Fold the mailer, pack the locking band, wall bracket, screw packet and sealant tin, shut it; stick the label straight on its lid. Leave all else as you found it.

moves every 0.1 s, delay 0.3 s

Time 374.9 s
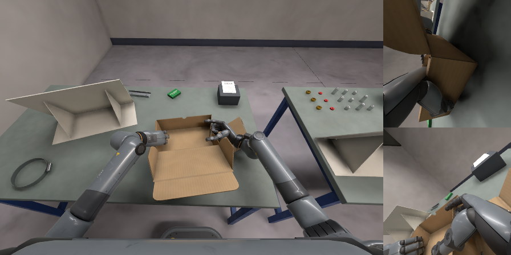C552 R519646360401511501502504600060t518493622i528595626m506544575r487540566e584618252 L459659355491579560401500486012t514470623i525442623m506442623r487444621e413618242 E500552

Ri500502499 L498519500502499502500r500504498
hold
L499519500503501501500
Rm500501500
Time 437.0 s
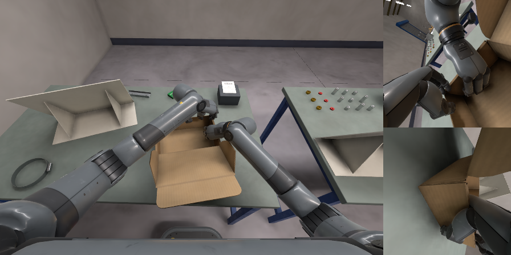C552 R527659366504576564402514489010t517534622i525562622m506558624r486560621e584615261 L517641377496595531401501485029t517476623i525433624m506430625r485430621e440602292 E500552

L502512502502500502500i501487502
Li501485502
Li501484503
Li502483503
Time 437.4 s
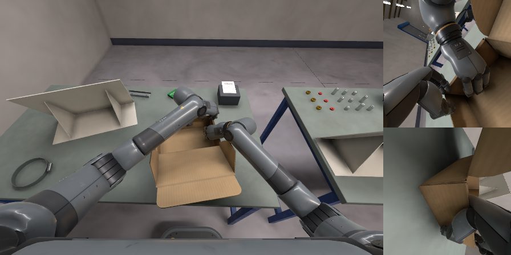C552 R527660366504576565402514489010t517534622i525562622m506558624r486560621e584615261 L517642377496593537401502485028t517476623i525435624m506430625r485430621e439603291 E500552

Li502482503
Li502481502
L502509503t500505500i502475501m500495500r500495500
L502503503t500511500i503467499m500489500r499489500
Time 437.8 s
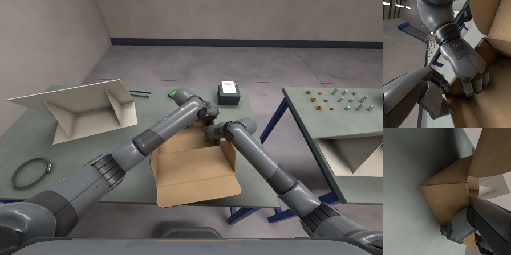C552 R527660366504576565402514489010t517534622i525562622m506558624r486560621e585615261 L517641377496592538401502485028t517476623i525434624m506430625r485430621e439603291 E500552

R499519501 L502490503t500516500i504460496m500485500r499486500
R499514500503501499500 L501474503500500500500t500518500i505454493m500483500r499484500
R499510500502501500500 L493464501500497499500t500518500i505454488m500483500r498483500
R501505501501501500500 L476463500498493498500i500497500r499487500
